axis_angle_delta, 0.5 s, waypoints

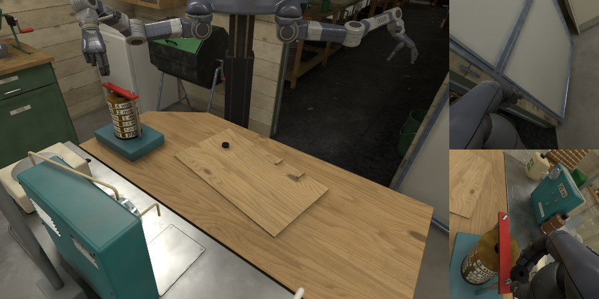R 514 -524 1174, 1 0 -100, 91 41 0, 21, tips 17 29 124, 23 66 125, 6 65 125, -10 43 56, -22 42 51. L 5 854 1069, 0 0 -100, -27 -96 0, 96, tips 15 12 123, 21 -106 124, 4 -106 125, -13 -107 122, -28 -104 102. Base. Camera 1525 -70 1593, -79 0 -61, -2 100 2

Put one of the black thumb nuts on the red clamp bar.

right position: -0.2 -0.3 -0.3; rotation: -0.70 0.01 -0.71 0.2; gripper: 0.6; thumb: 0.2 3.2 -1.4; index: -0.2 -1.7 -0.6; middle: -0.1 -1.7 -0.8; ring: 0.0 0.0 0.0; little: 0.1 -0.1 0.1
left position: 0.0 0.0 0.0
base: 0.0 0.0 0.0
